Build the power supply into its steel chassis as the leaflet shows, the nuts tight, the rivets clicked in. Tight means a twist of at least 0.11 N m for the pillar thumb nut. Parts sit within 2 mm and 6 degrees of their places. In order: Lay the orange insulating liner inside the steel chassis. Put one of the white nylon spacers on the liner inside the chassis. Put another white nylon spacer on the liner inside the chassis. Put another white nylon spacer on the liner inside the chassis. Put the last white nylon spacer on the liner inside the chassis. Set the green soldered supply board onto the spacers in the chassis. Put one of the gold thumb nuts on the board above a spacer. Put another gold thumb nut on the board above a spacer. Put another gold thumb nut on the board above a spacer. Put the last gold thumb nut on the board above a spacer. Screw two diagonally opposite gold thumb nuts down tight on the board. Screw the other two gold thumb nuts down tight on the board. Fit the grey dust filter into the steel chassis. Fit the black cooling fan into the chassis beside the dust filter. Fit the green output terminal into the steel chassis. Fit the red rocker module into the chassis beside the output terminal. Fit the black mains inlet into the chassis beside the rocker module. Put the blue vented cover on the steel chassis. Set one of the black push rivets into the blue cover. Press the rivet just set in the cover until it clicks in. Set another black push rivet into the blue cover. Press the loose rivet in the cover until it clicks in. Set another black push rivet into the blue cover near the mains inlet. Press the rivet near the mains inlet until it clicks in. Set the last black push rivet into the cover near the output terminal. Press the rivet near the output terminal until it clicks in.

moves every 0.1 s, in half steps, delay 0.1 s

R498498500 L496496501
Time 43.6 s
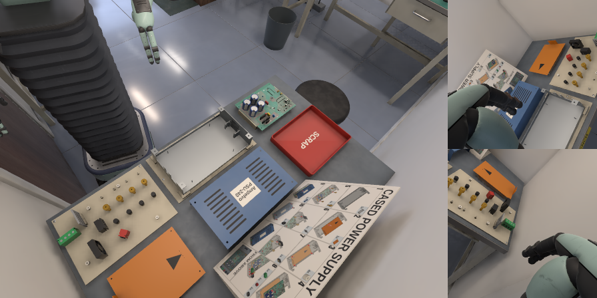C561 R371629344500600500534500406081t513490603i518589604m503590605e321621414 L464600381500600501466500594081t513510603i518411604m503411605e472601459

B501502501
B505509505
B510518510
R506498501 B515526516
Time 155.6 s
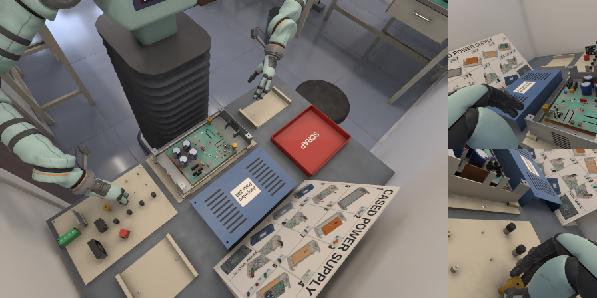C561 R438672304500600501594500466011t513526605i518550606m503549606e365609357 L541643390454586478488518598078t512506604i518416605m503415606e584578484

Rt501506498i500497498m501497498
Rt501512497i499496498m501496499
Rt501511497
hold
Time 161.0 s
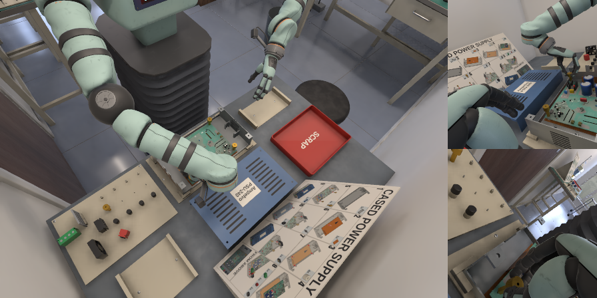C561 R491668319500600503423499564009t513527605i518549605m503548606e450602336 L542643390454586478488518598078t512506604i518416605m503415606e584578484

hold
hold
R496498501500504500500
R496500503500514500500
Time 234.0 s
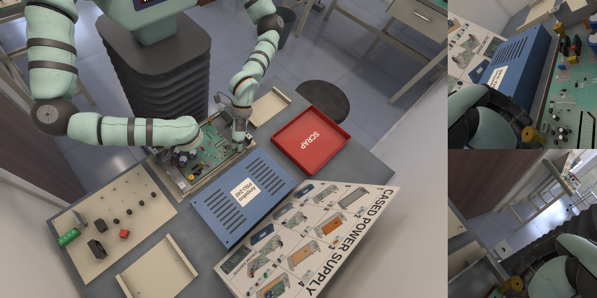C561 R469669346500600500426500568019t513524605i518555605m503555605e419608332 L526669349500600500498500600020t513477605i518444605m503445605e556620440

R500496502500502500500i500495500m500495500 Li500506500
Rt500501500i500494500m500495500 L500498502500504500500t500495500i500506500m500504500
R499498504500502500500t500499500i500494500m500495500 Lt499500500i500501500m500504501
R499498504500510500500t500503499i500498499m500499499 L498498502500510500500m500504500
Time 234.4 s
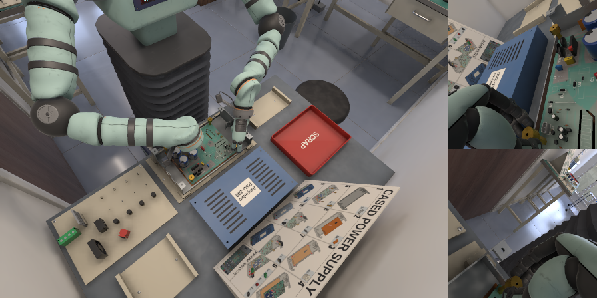C561 R469668346500600500427500568012t513526605i518551606m503551606e419608332 L527669349500600500502500600012t513474605i518449606m503449605e556619440

R500498502500548500500t500510497i499496498m500499499 L498498502500550500500m500505500
R500498502500590500500t501516495i499494497m500498498e446516513 L499498504500590500500t501494499i500505499m501501499e530450478
R498498502500608500500t501516495i499492497 L500498502500606500500t501490498i499508498m501502499
R497498505500612500500m500497499 L500496502498610500500t501485496i499511497m501503498
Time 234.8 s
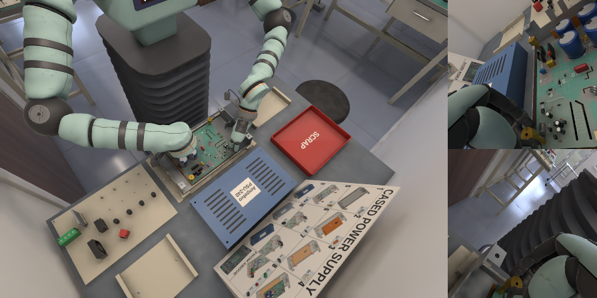C561 R469669346499600500466500594009t513528604i518550605m503549605e408611334 L527669349500600501547499588010t513473605i518450606m503451606e561611436

R499496506500614498500 L501496504498614500500t500485495i499511496m500504498
R499496506500612498500e410518541 L498498502500616500500t500485495
R501498504500592500500t503514496 L498496502500594500500i499512496m500504498
R501498504500566500500 L498496502500568500500
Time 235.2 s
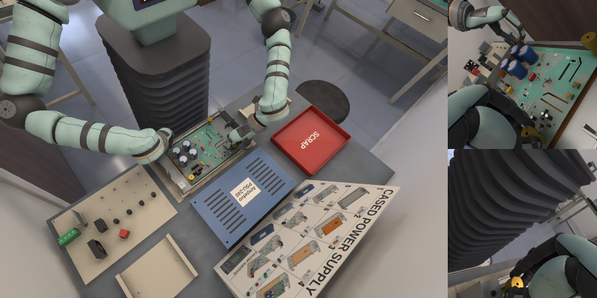C561 R469668346500600500540500592009t512528604i518549605m503549605e393613340 L527669349501600500595499532008t514472605i518450606m503452605e553607424

R501496504500554498500 L498498502500556500500
R501496504500552498500 L498498502500552500500
R501498504500540498500 L497498507502534498500e399452433
R500498502500520500500 L495496507502514498500t497486495
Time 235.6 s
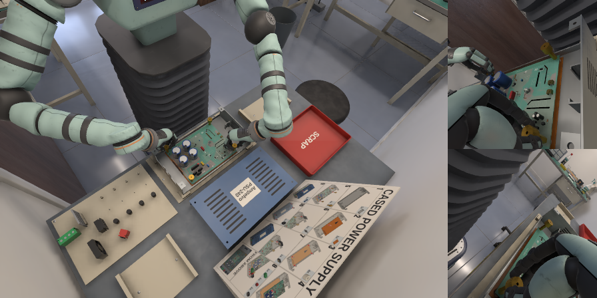C561 R469668346500600500577500564009t512528605i518549605m503549605e383614346 L527669349499600499599501487008t515471605i518449606m503453604e536600409

Le482492489
R501496504500500500500
R501496504
hold
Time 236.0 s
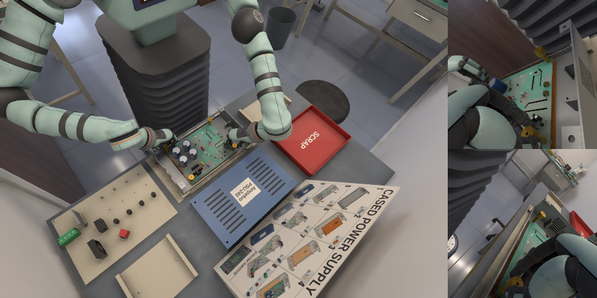C561 R469668346500600501583500556008t512528605i518549605m503550605e381615347 L527669349499600499598501481008t514472605i518450606m503453604e529597405

R501498504500498500500t502507498i499495498m500498499 Lt499492498i500507498m500501500e505504505
Rt500501500i500499500m500499500 Lt500499500i500501500m500501500e521510512
R501496504500488500500t500499500i500501500m500501500 L499496504500490500500t500501500i500499500m500499500
R500496502500470500500t500499500i500502500m500502500 L499496504500470500500t500501500i499498500m500498500
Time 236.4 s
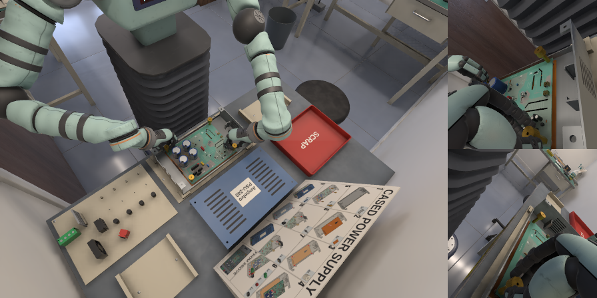C561 R469668346500600501582499558010t512527605i518550605m503550605e382614346 L527669349500600499598500482010t515473605i518450607m503453605e536599408

R500496502500458500500t500498500i500503500m500503500 L499494506500458500500t499502500m500497500
R500494502500454500500t500498500i500503500m500503500 L498494509500454500500t499502500i499498500m500496500
R498492502498452500500t500496500i500504500m500504500 L497494507500452500500t499504499i500495499m500495500e545528550
R498494502498436500500 L499496504500436500500t499503499m500495500
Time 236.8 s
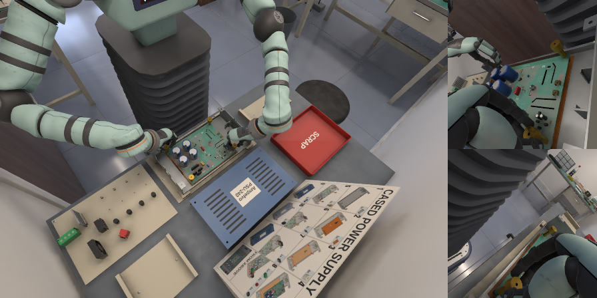C561 R469668346500600501563499577015t512525605i518552605m503552605e387613343 L527668349500600500600500509014t514475605i517447607m503450605e549604418

R500496502500410500500t500498500 L501496504500408500500t499501499i500498499
R500496502500394502500e591494467 L501498504500392502500
R502496502498390502500t501501500 L499498504498392502500e538508556
R502498502498390500500 L495498505498394502500e502544549
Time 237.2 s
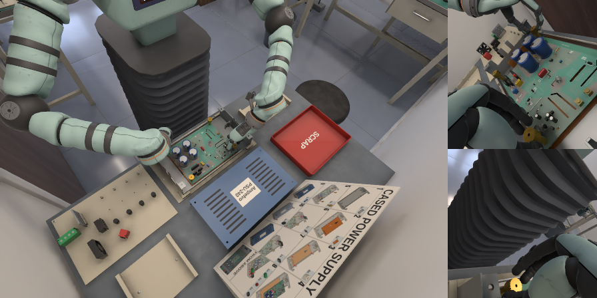C561 R468668346500600501504499600020t512522605i518555605m503555605e401612336 L527668349501600501574498568020t513477604i517444606m503445605e560608432

R500500500500388500500 L495500503498388502500e466574542
R498500500498402502500 L500500500498400500500
R498500500498448502500 L502498500498444498500
R500498502500486500500
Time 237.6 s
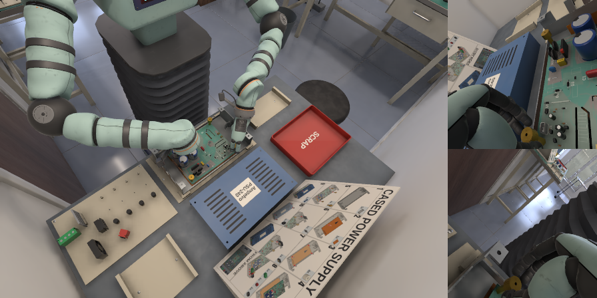C561 R469668346500600500431500572020t513523605i518555605m503555605e417609332 L526668349499600500504500600020t513477604i517444605m503445605e556619440

Rm501500500
R500498502498500500500
hold
hold
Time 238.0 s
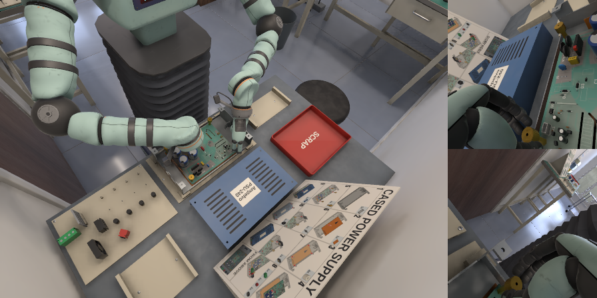C561 R469669346500600500426500567019t513523605i518555605m504555605e419609332 L526669349500600500496500600020t513477604i517444605m503445605e555621441

R498496502t499506500i500495500m500495500 L498498502500506500500t500496501i500505500m501504501
R498498502500502500500 L500498502500510500500i500506500
Rt500506500i500494500m500495500 L500496502500508500500t500496500m500505500
R498498502500502500500t500501499i500494500m500494500 L500496502500504500500t500494500i500506500m500506500
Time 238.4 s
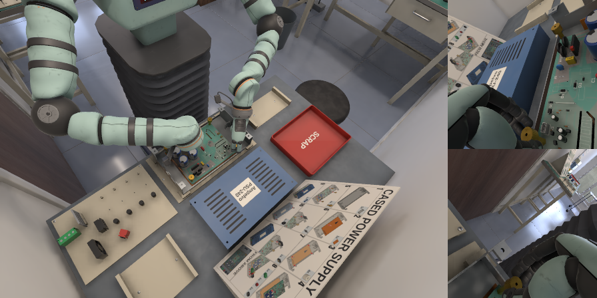C561 R469668346500600500426500568014t513526605i518552606m504552606e419609332 L526669349500600500500500600015t513475605i517447606m504447606e555620441

Ri500499500m500494500 L498498502500502500500t500494500i500501500m500506500
R498496502500510500500t500507498i500497499m500499499 L498498502500510500500t500498499i500503499m500501499
R498498502500550500500t501514497i499495498m500499498 L498498502500550500500t500493497i500506497m500501498
R498498502500590500500t501515496i499494498m500499498 L499498504500590500500t501489496i500509497m500503497
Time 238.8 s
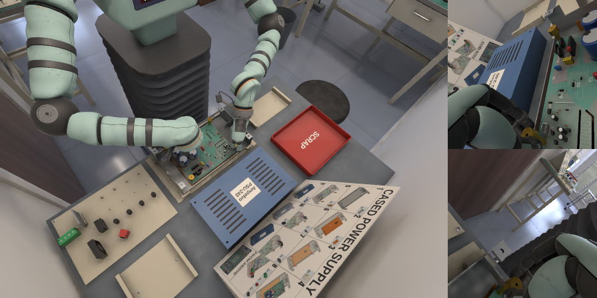C561 R469668346500600500429500570011t513525605i518550606m504549606e418609332 L526669349500600500505500600011t513473606i517449606m503451606e556619440

R499498504500608498500t502515496i499494498m500497499 L501498504500606500500e517452464
R499498504500612498500t503515495i499492497m500496498 L502496502500610500500t501488496m501505498
R499496504500614500500t503516495i499491497e411522534 L500496502498614500500t500487496i499509497
R499498506500614500500 L500496502498616502500
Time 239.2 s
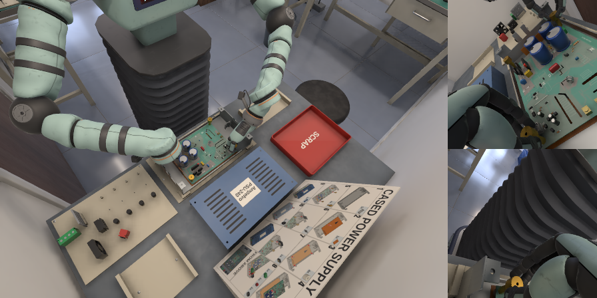C561 R469668346500600500508500600009t511528605i518549605m503549605e398613338 L527669349501600501579499561009t514472604i518450606m503451605e557609429

R501498504502594498500 L498496502500596502500
R500496502502570498500t504516495i500492497 L498496502500570500500
R501496504500560500500 L498498502500560498500
R501498504500556500500 L499498504500554498500
